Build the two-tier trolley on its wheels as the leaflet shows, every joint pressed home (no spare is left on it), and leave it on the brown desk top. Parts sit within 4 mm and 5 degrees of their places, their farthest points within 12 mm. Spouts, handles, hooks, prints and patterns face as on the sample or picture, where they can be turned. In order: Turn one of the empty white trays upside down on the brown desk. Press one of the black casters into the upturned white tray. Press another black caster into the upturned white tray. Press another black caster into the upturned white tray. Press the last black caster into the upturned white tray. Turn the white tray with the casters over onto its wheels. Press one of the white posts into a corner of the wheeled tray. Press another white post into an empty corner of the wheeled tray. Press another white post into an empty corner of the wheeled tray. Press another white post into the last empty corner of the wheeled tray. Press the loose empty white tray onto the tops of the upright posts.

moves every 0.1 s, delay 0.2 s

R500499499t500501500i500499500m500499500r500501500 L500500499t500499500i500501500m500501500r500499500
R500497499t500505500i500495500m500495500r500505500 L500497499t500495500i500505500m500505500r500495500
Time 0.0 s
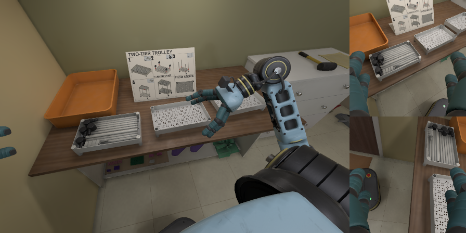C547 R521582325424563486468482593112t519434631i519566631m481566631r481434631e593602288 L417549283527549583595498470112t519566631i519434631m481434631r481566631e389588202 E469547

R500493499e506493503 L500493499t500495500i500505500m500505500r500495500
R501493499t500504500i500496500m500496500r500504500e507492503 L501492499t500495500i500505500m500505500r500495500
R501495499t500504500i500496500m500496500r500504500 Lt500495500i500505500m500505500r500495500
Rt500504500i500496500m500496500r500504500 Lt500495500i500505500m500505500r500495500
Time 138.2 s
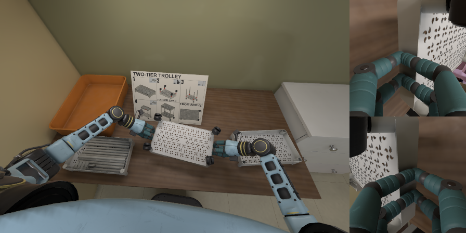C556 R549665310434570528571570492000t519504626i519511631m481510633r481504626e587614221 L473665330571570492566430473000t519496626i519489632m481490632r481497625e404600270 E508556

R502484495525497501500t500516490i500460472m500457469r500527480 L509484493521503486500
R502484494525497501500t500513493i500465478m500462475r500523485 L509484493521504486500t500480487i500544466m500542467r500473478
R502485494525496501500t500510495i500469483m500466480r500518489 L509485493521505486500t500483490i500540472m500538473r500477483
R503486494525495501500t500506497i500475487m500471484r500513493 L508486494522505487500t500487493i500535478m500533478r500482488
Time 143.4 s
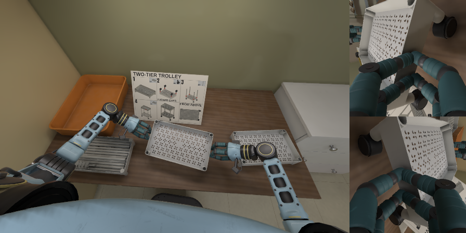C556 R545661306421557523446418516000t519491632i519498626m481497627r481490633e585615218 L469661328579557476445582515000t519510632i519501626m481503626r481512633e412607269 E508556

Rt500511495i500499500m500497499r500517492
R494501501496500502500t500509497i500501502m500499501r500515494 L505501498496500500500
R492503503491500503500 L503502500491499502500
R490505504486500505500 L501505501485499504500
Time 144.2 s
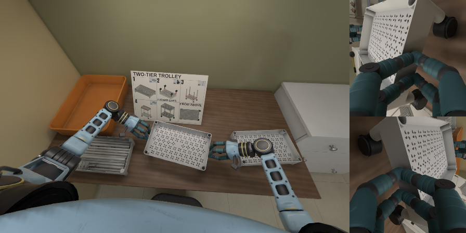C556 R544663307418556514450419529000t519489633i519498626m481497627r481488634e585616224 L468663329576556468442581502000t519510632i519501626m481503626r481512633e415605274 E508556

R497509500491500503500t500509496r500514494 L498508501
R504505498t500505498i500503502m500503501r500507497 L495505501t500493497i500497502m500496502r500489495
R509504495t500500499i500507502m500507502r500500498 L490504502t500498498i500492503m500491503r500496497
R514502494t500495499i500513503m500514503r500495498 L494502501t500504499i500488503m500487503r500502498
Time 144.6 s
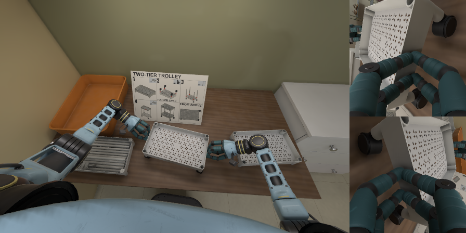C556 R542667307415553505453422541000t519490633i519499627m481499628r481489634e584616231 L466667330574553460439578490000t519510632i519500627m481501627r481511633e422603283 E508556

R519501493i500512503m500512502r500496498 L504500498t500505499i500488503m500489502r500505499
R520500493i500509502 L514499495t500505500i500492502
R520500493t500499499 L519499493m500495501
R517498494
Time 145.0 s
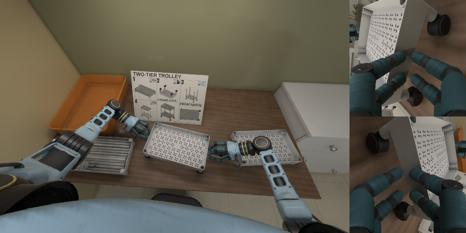C556 R546668306415553505454422542007t519486632i519510630m481510630r481486632e585615230 L464668330574553459438578490006t519512631i519490630m481490630r481511631e423602285 E508556

R514497496m500501501 L504497498
R510489497m500501500 L497489500
R506480497m500501500 L495479500
R503479497 L496478499
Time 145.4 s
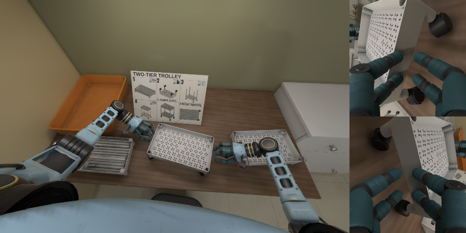C556 R553667304415553505454422542013t519485631i519514631m481514631r481485631e587614230 L469667329574554459438578490012t519515631i519486631m481486631r481514631e423603283 E508556

R501485498
hold
hold
hold
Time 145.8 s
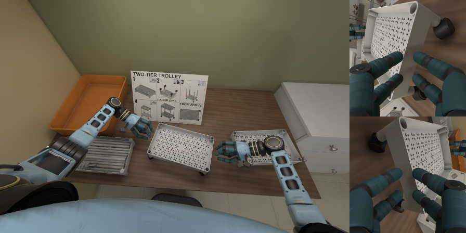C556 R554661304415553505454422541013t519485631i519514631m481514631r481485631e590614228 L468662329574554460438578490012t519515631i519486631m481485631r481514631e419604281 E508556

hold
R500487499500501500500 L500486499500499500500
R501475499499503501500t500494500i500507500m500507500r500494500 L501476500501497500500t500504500i500496500m500496500r500504500
R504469500496508503500t500482500i500519500m500519500r500482500 L501476502504491501500e478501482
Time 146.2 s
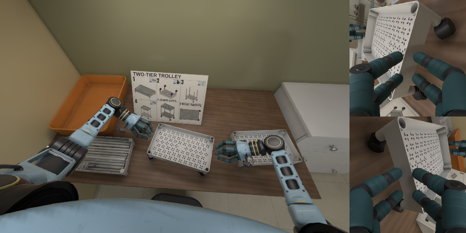C556 R554661304415553505454422542013t519485631i519514631m481514631r481485631e590614227 L468661329574553459438578490013t519515631i519486631m481485631r481514631e419603280 E508556

R507471500492513506500t500473500i500528500m500527500r500473500 L501485504508486501500
R510475501490517508500m500522500 L501493506510482501500t500501500
R511479501489519508500 L502498507511480501500
R511481502489519508500i500506500 L502500507511479502500
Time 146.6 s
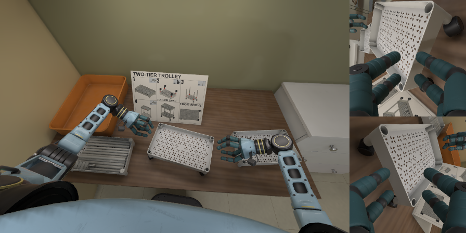C556 R555652304414550511461423550054t519464631i519534631m481534632r481466632e591613224 L468655331577557471438578488020t519518631i519482631m481482631r481518631e413604275 E508556

R511482502489519508500 L502502507512479502500
R510482502489519509500 L502502507512479502500
R510482501489520509500 L502502507512479502500
R510483502489520509500 L501502506511478502500
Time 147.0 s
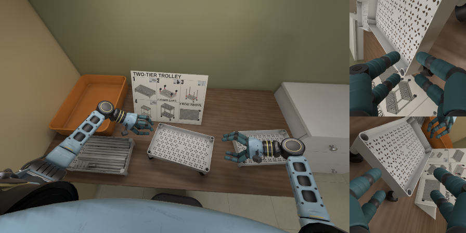C556 R559645306414545524481428566070t519457631i519543631m481542631r481458631e590613219 L469655334579561497440578483020t519519631i519482631m481482631r481518631e408606264 E508556

R510484501489520509500 L500502505510478502500
R511485501488519508500e489501486 L497502504508477502500
R510485502489519508500e489501486 L495501502507477502500
R510486502489519508500 L492501500505476501500
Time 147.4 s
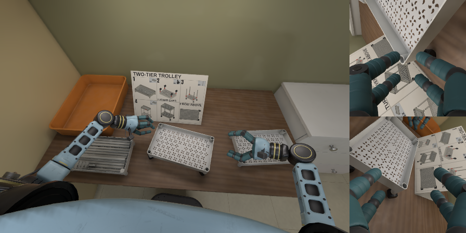C556 R562640307416541536501435576070t519457631i519543631m481543631r481457631e588613213 L469656337576562521442579479020t519519631i519482631m481482631r481518631e405607254 E508556

R510488502489520509500 L489501498503476500500
R510488502489520509500 L486501496500476500500
R510489502489520508500 L482501494498477500500
R510490502489520508500 L480501492496477499500
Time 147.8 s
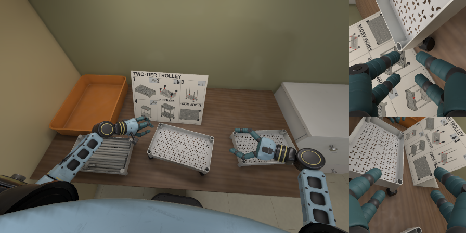C556 R566635308422539549525447581070t519457631i519543631m481543631r481457631e584613209 L467657338566561544448579469020t519519631i519482631m481482631r481518631e405608243 E508556

R510491502489519508500 L478500490494477498500
R510492502489519509500 L475500488492477498500
R510493502489519508500 L472500487490478499500
R510494502489520508500 L470500484489479501500
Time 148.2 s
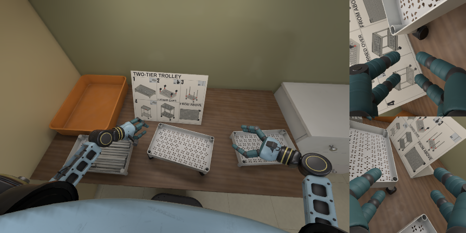C556 R570632310432540562550464578070t519457631i519543631m481543631r481457631e581613204 L459657336551563558461578451020t519519631i519482631m481482631r481518631e407609234 E508556

R510494502489520508500 L468499483487480502500
R509494502489520508500 L466498480485481503500
R509494502489519508500 L464498479483483504500
R509494503489519508500 L463497477482485505500
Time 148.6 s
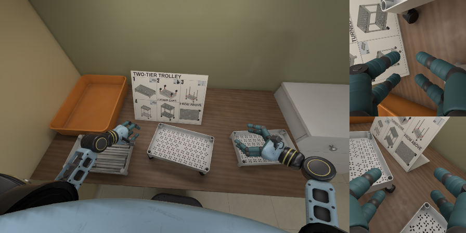C556 R573630311444543571570479568070t519457631i519543631m481543631r481457631e578612201 L449657331537571560475570433020t519519631i519482631m481482631r481518631e411609225 E508556

R509495503489518508500 L462496476481487506500
R508495502491516507500 L462495475480490507500
R506496501493513505500 L462495474478492508500
R504498501 L462496473477493509500
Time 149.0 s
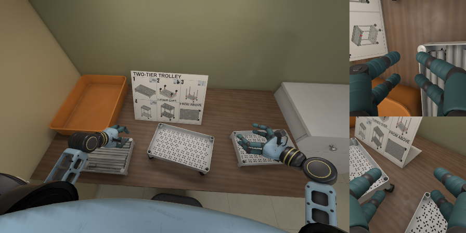C556 R577628312455548575584495554070t519457631i519543631m481543631r481457631e575613200 L436656323523584550484554417020t519519631i519482631m481482631r481518631e412608221 E508556

L463495473477494509500
L463495473477495509500
L463496473477495508500
L464501474478495508500
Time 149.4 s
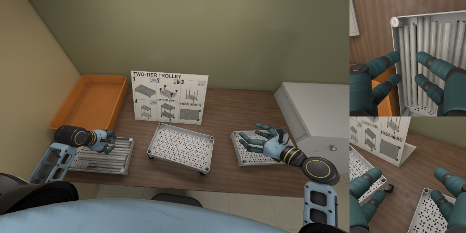C556 R578628313460550577589500546070t519457631i519543631m481543631r481457631e574613200 L423655314511595529488530405020t519519631i519482631m481482631r481518631e406605222 E508556

L466507476480496507500
L475517482485497506500
L486522489
L495519495496500502500
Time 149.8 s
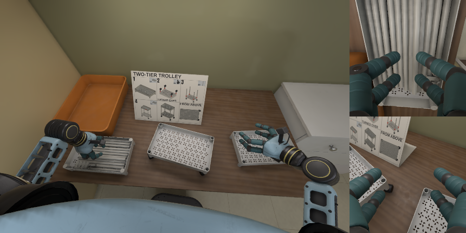C556 R578628313460550577589500546070t519457631i519543631m481543631r481457631e573613200 L411656305502600506492506400020t519519631i519482631m481482631r481518631e401602226 E508556

L499510498498500501500
hold
hold
hold
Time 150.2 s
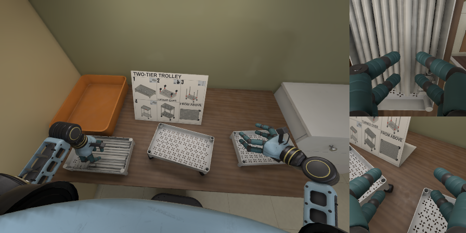C556 R578628313460550577589500546070t519457631i519543631m481543631r481457631e574613200 L408661303499600500493500400020t519519631i519482631m481482631r481518631e400602227 E508556

L500509500i500499500
L500518500500500499500
L499524500
L499524501
L500524500
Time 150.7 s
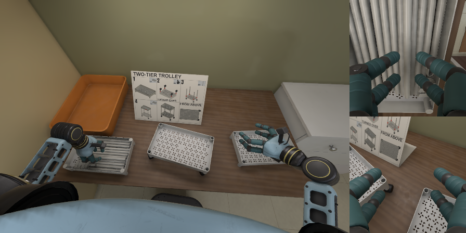C556 R578628313460550577589500546070t519457631i519543631m481543631r481457631e573613200 L408663303499600500493500400021t519519631i519482631m481482631r481518631e401602228 E508556

L500523500501500500500
L501519499
L500512500
L500507499
